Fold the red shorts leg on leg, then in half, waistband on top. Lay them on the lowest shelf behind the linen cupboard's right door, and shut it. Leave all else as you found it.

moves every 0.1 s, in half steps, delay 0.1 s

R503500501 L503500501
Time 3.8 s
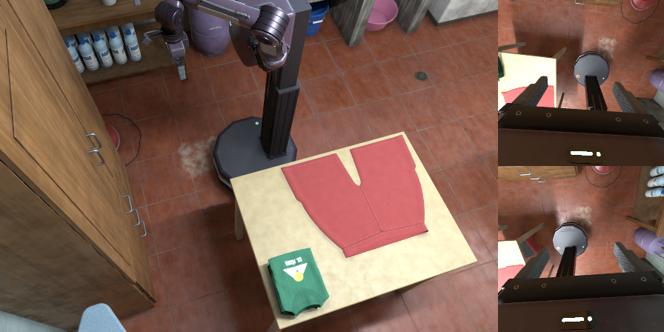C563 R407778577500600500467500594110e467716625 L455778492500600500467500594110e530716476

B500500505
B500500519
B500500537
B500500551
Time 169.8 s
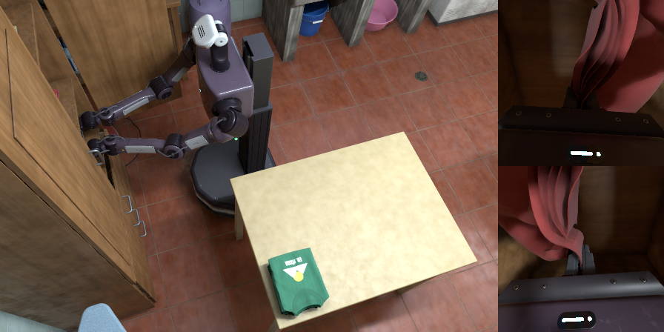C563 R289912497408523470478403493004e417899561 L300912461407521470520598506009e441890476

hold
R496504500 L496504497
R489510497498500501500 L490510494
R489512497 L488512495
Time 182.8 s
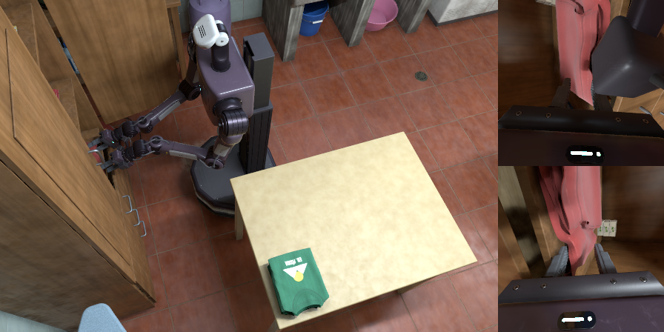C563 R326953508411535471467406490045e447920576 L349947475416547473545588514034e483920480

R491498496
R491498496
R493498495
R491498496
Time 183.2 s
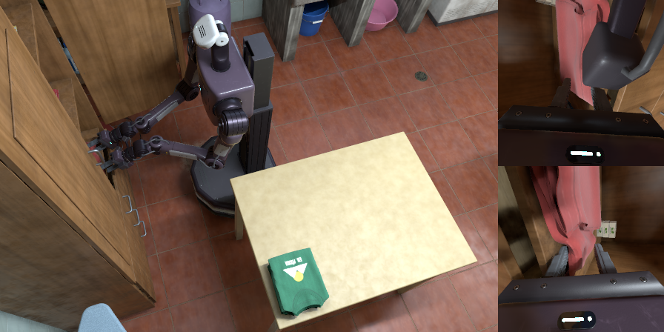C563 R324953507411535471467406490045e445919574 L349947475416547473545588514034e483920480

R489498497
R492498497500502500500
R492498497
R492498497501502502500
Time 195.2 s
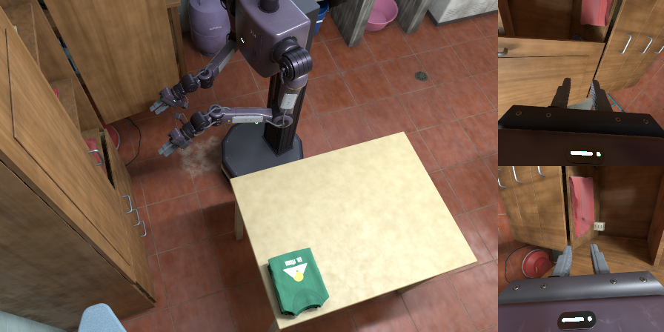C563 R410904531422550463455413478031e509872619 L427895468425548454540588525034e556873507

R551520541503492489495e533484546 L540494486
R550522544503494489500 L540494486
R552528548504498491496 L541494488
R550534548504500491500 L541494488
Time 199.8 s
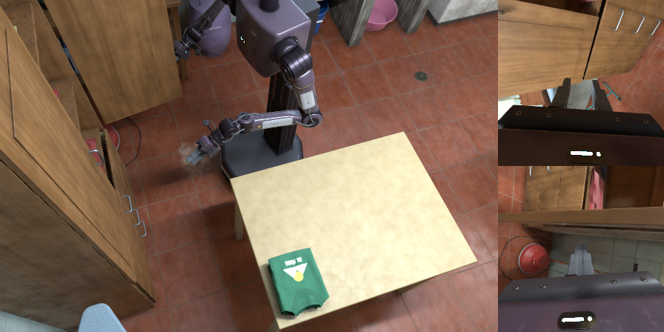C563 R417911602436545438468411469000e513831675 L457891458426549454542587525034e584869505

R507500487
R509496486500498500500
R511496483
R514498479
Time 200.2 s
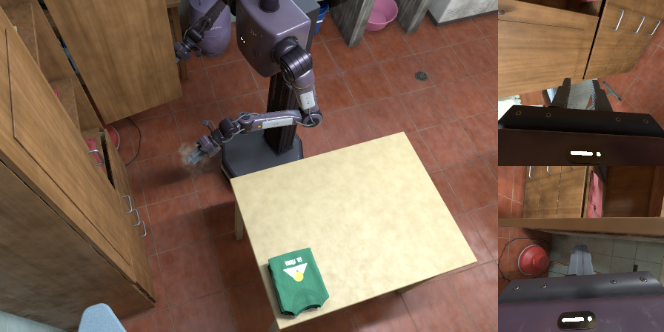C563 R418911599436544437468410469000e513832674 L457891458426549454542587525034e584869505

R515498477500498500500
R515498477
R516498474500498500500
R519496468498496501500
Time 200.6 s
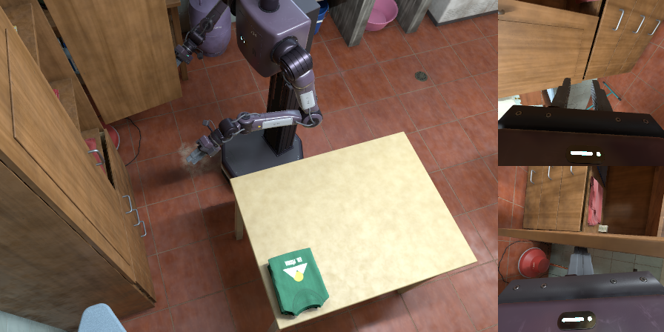C563 R421911595437544436469410469000e513833674 L457891458426549454542587525034e584869505

R519496463498496501500
R519496463498496501500
R518494461498494501500
R519492459
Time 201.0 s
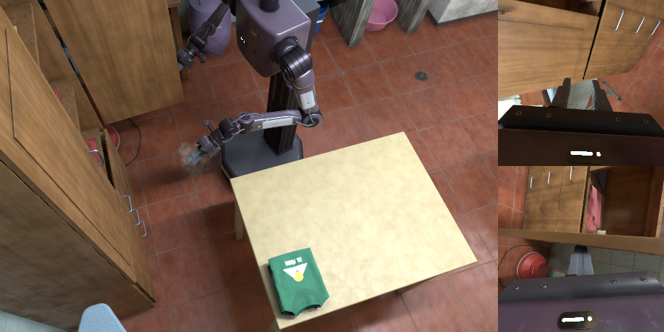C563 R424911587439543434470410469000e514835672 L457891458426549454542587525034e584869505

R517492455498496501500
R516494453499496503500
R515494451499496503500
R514494448498496501500
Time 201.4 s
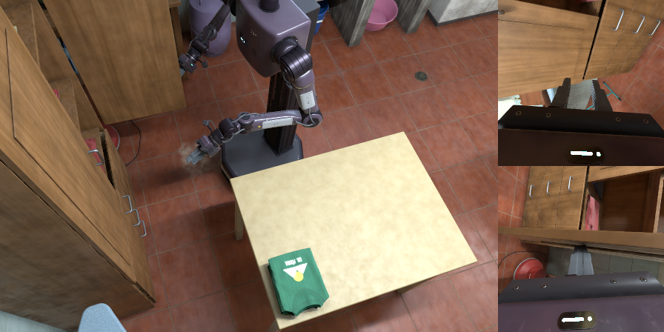C563 R428910578440542432472409469000e514838670 L457891458426549454542587525034e584869505

R512494444498496501500
R509494444
R508492442498498501500
R507490440
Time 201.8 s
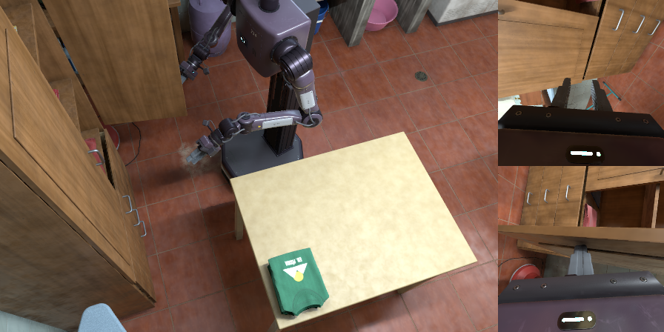C563 R430909565442541430473409469000e513844666 L457891458426549454542587525034e584869505

R504490439498498501500
R504488437
R502488438500498500500
R499488437
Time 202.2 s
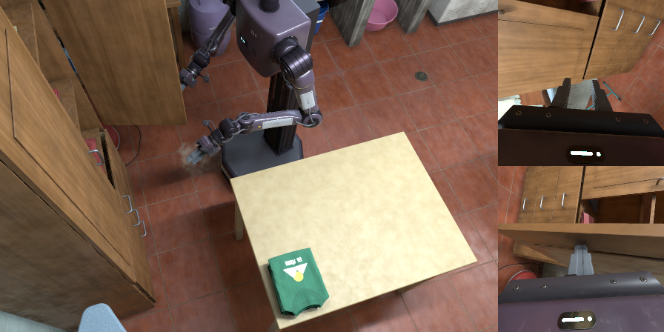C563 R430907552442540429474408469000e512852659 L457891458426549454542587525034e584869505

R495488435498498501500
R493486434
R489486436
R487486437
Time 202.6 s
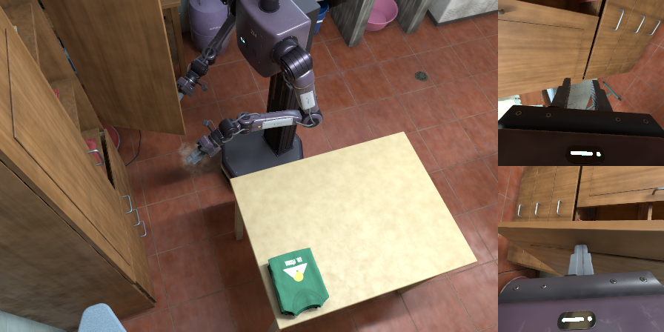C563 R429904537443539428475408470000e509860650 L457891458426549454542587526034e584869505

R486486438
R484486439499500503500
R480486440499502503500
R478484440498504501500e487524437
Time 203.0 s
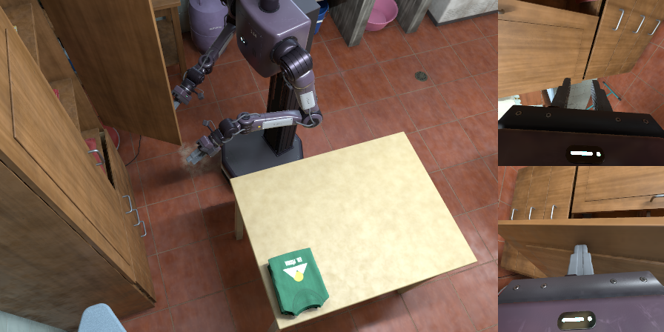C563 R425902523442539428475408470000e505867639 L457891458426549454542587526034e584869505

R477484442e485520436
R475484443500504500500
R472486447500504500500
R471484448498504501500
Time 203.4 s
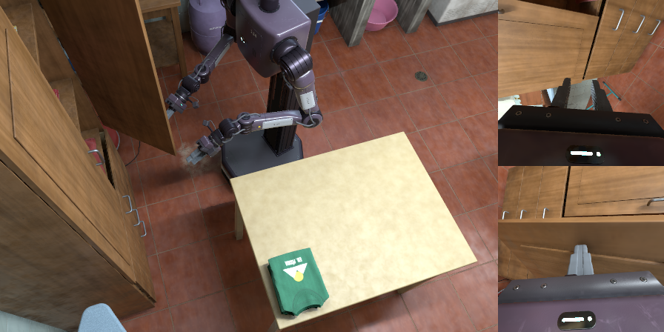C563 R419898508440538430475408471000e500872622 L457891458426549454542587526034e584869505

R470486450498504501500
R469486453498504501500
R468486456500506500500
R468486456500506500500
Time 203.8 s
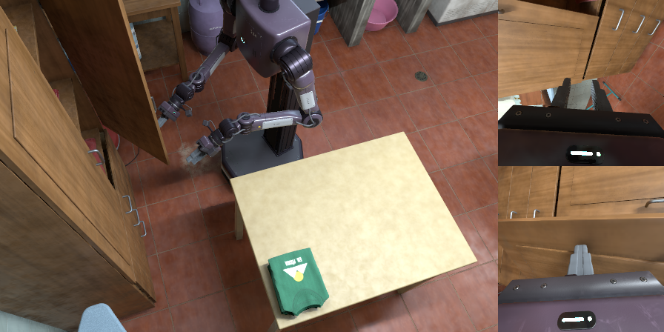C563 R412896498438537431474407473000e495873612 L457891458426549454542587526034e585869505

R467486458498506501500
R467488463
R466488466500504500500
R466488468500506500500
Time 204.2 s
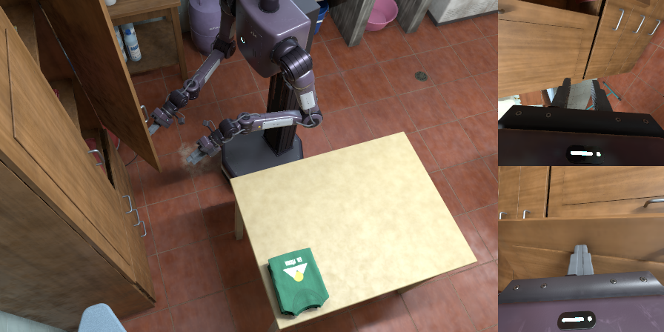C563 R405893488435537433474407474000e490872601 L457891458426549454542587526034e585869505

R466488470499506503500
R468490474499504503500e481488456
R469490475500504500500
R472490476500504500500
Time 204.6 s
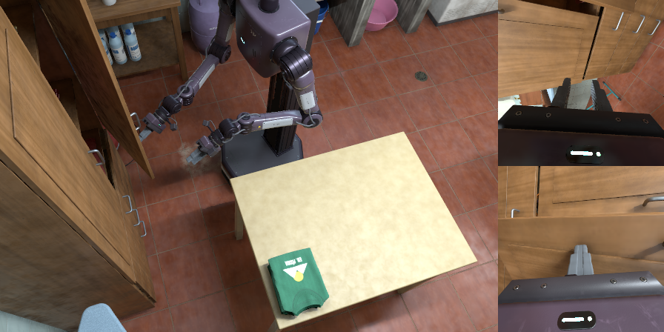C563 R397891481432536436474407475000e485869592 L457891458426549454542587526034e585869505

R472490481
R474492484498502501500
R475492486
R477494487500502500500
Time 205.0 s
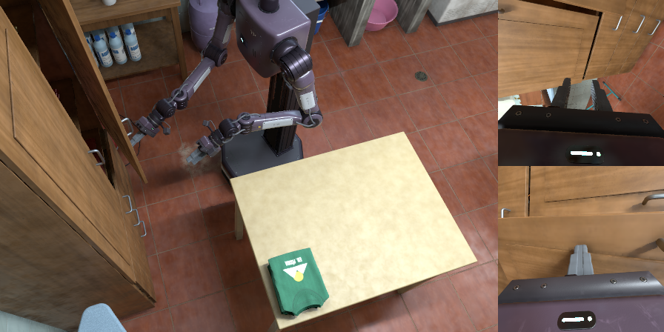C563 R391890476431536437473407476000e480866585 L457891457426549454542587526034e585869505

R481494490500502500500
R484494490500502500500
R485494492500502500500
R486494494
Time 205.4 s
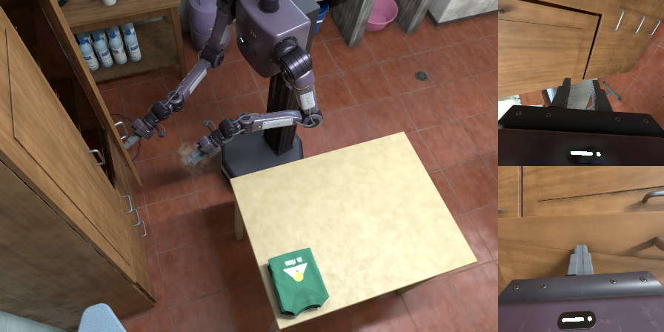C563 R386889473430536439473407477000e477864581 L457891458426549454542587526034e585869505

R491496496
R495496498
hold
R499498503
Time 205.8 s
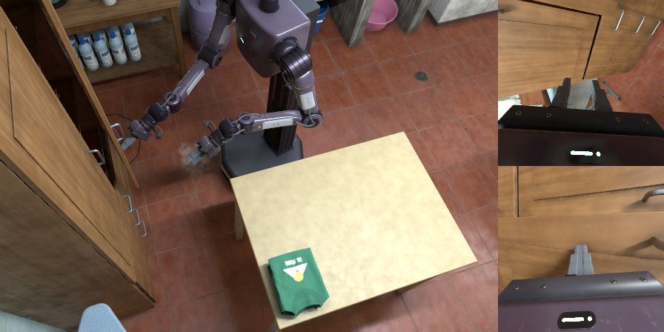C563 R383888471429536439473407477000e475862578 L457891457426549454542587526034e585869505

hold
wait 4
R500498504
hold
hold
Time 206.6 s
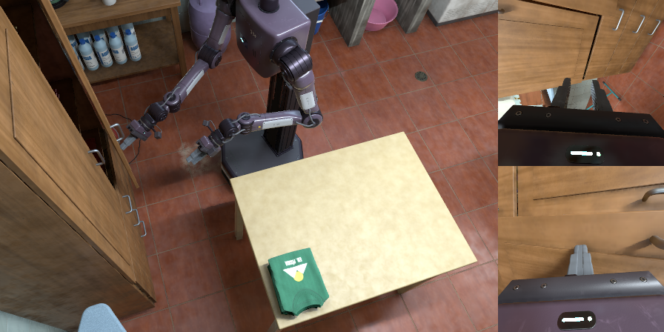C563 R383888472429536439473407477000e475862578 L457891458426549454542587526034e585869505

R502498504
hold
R498498501
R495500498498502501500
R492500497
R492498497500502500500
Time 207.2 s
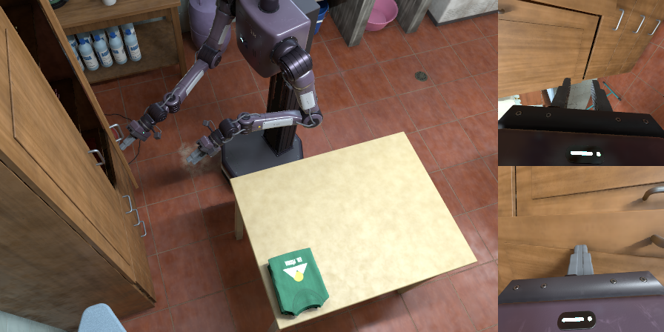C563 R382889471429535439473406478000e474861578 L457891458426549454542587526034e585869505

R492496497
R492496497
R490496498
R490496498
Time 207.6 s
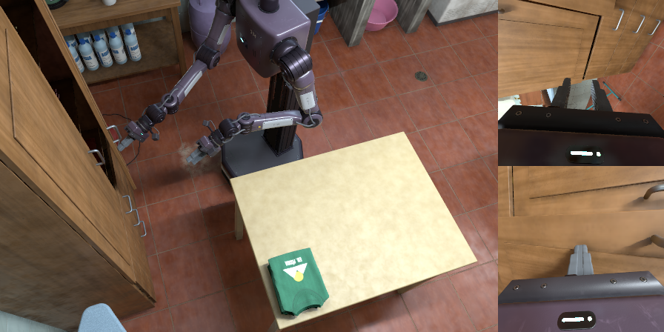C563 R380888470429536440472407478000e473860576 L457891457426549454542587526034e585869505

R490496498500502500500
R492496497
R492496497
R492494497
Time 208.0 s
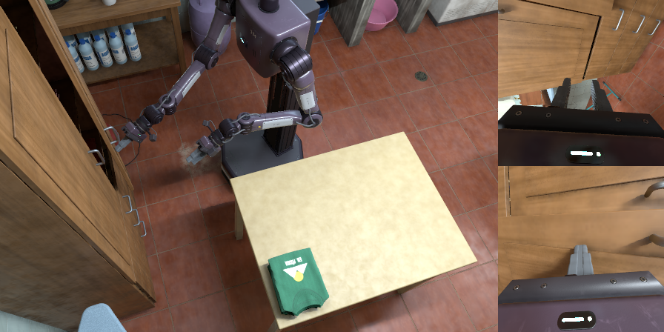C563 R378888469428536440472407478000e471858574 L457891457426549454542587526034e585869505

R491496500
R490496498
R490496498499502503500
R492496497
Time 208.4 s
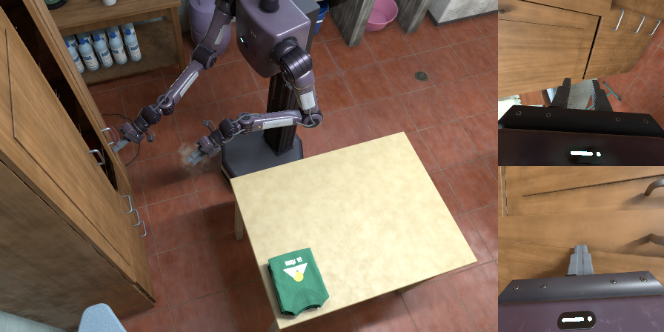C563 R375888468428535441472406478000e470856572 L457891458426549454542587526034e585869505

R493496499
R490494498
R490496498
R491496500
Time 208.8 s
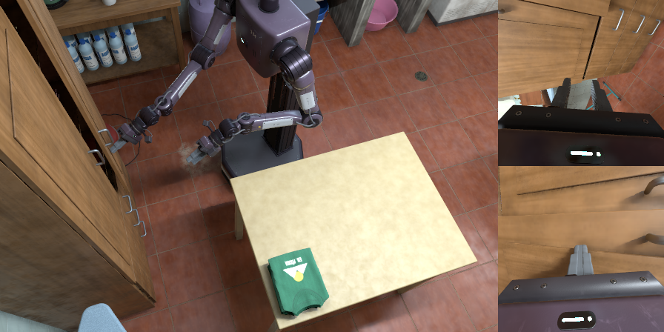C563 R373887467427535441473406478000e468854571 L457891458426549454542587526034e585869505

R491496500
R491496500500502500500
R491496500
R490496498
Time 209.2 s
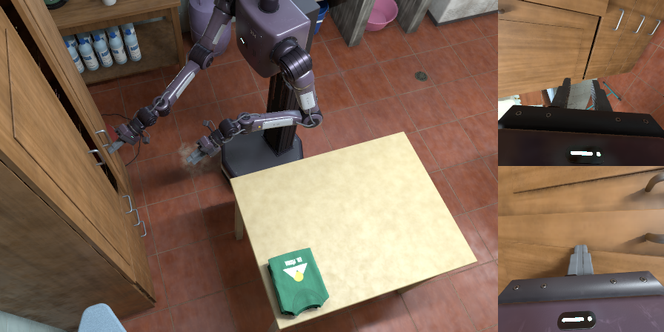C563 R371887466427535441473406478000e466852569 L457891458426549454542587526034e585869505

R490496498
R493496499
R493496499
R491496500
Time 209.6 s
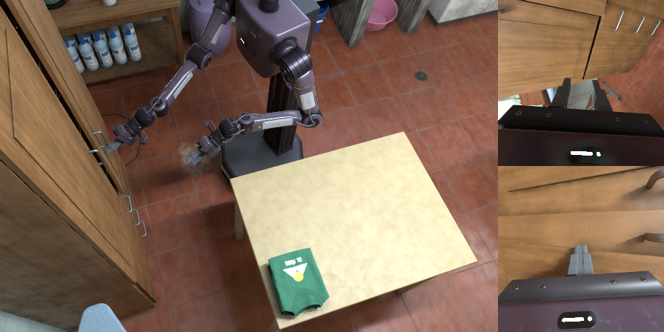C563 R369887465427535442473406478000e465849567 L457891457426549454542587526034e585869505

R491494500
R491496500500502500500
R491494500
R492496502
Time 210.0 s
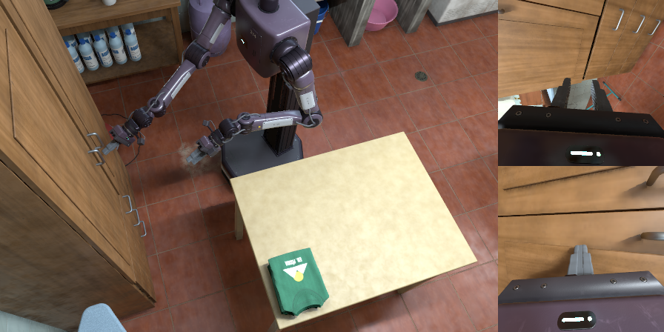C563 R366886464426535442473406479000e463846564 L457891458426549454542587526034e585869505

R492498502
R491496500
R491496500
R492498502
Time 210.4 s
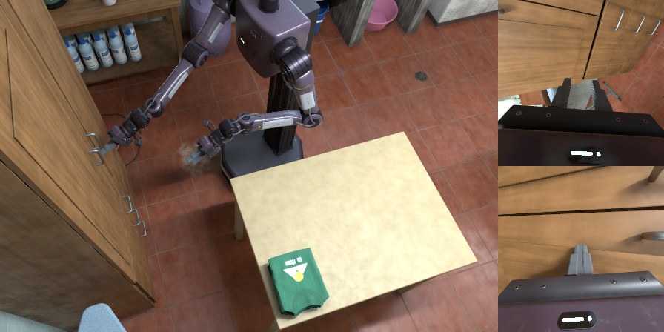C563 R363886463426535442473406478000e461842562 L457891458426549454542587526034e585869505

R492496502
R503496505
hold
hold
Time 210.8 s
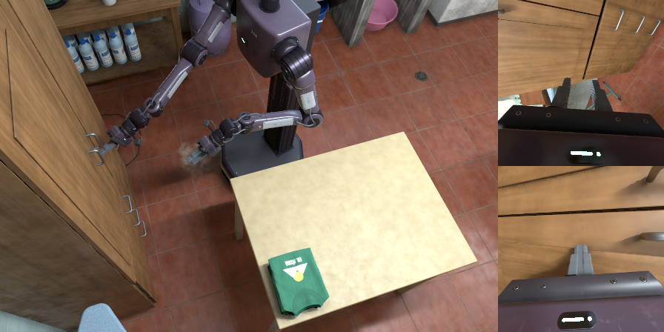C563 R364886463426535442473406479000e460838560 L457891457426549454542587526034e585869505

hold
hold
hold
R515492517498500501514 L501498502500500500511
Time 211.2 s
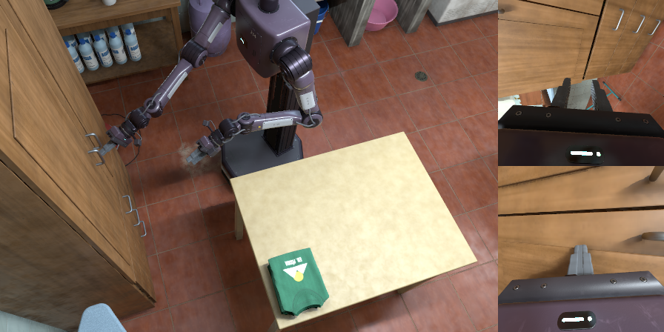C563 R363886463426535442473406478000e460840561 L457891457426549454542587526034e585869505

R531488529500500500513 L501498502500500500522
R542490541
R545484544500500500521 L502498504500500500533
R547488548499502498500 L502498504
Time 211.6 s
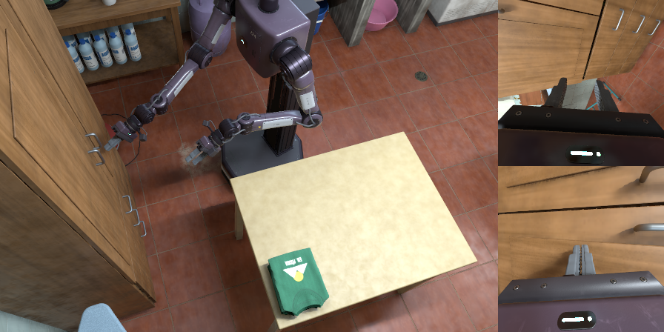C563 R371884471426535442472406478014e467855573 L457891457426549454542587526061e585869505

R547490548499502498517 L499498503500500500517
R546494550
R546496555500502500531 L501500502498500501510
R547498559502502499500
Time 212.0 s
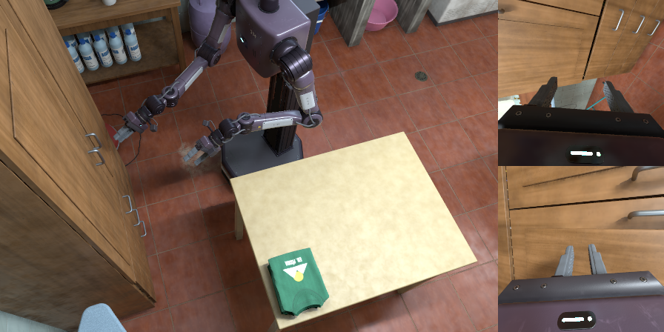C563 R380882480426536443471407479032e474863582 L457891457426549454542587526085e585869505

R547500561501502497518e541528549 L502498504500500500511
R547502564501504497500
R545502565502504499513 L501498502500500500511
R541502566502504499500
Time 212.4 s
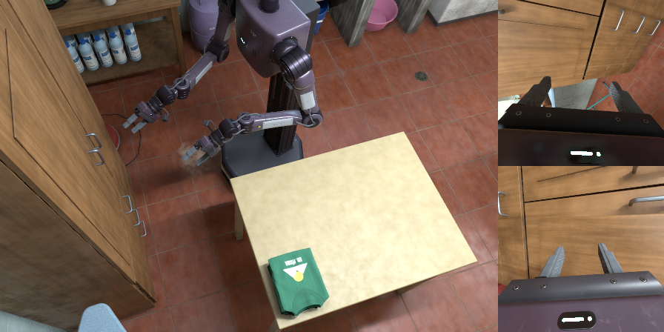C563 R391882493426538445469407478064e483870594 L457891458426549454542587526106e585869505

R540502567501504497512
R540502567501504497500
R540502567502504499511
R537504567504504498500e537502550
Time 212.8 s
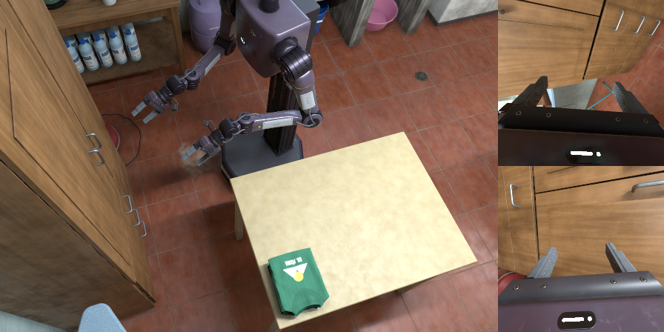C563 R399882508425539447467408478089e491872608 L457891458426549454542587525110e585869505

R533504564501504497509
R528502562501504497500
R524502560502504499508
R524502555
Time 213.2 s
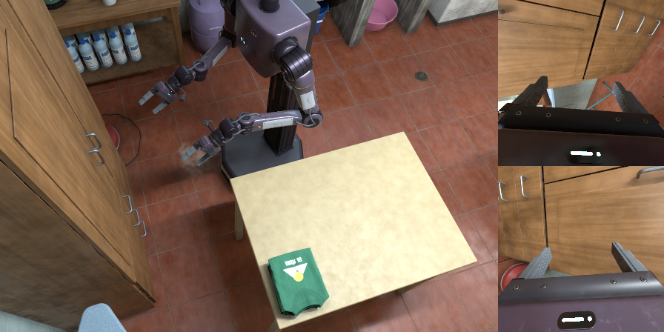C563 R406883521424542450465409478109e499872620 L457891458426549454542587525110e585869505

R521502550501502497500
R514500531
R506500511
R501500502
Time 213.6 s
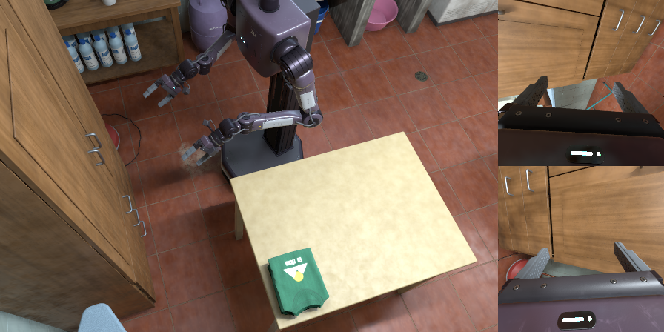C563 R410883530424543451463410478110e503870629 L457891458426549454542587525110e585869505

hold
hold
hold
hold
L502496504
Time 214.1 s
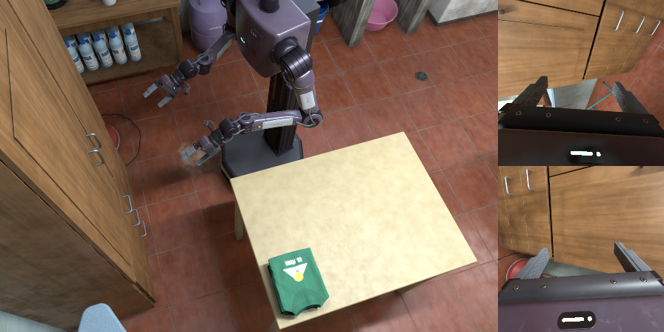C563 R410883530424543451463410478110e503870629 L457891458426549454542587525110e585869505

hold
hold
hold
hold
